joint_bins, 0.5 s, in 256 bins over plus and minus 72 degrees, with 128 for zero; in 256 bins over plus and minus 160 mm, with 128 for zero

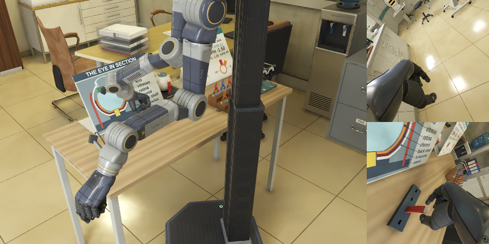R joints -63 45 105 60 -83 -87 111, 317 -162 96, -25 15 -96, -52 -85 0, 14, tips 15 26 125, 15 67 125, 6 44 74, -10 41 66, -21 39 60. L joints 32 14 16 80 0 -57 -7, 424 521 184, 0 -1 -100, -74 -67 1, 17, tips 15 -24 125, 15 -69 126, 7 -44 74, -10 -40 66, -21 -39 59. Torso joints 832. Base. Camera 215 1212 891, -5 -85 -52, -100 8 -2

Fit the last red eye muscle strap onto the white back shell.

128 128 128 128 128 128 128 18 128 132 128 128 125 127 128 128 128 128 128 128 128 128 128 128 128 128 128 128 128 128 45 128 128 128 128 128 128 128 128 128 128 128 128 128 128 128 128 128 128 128
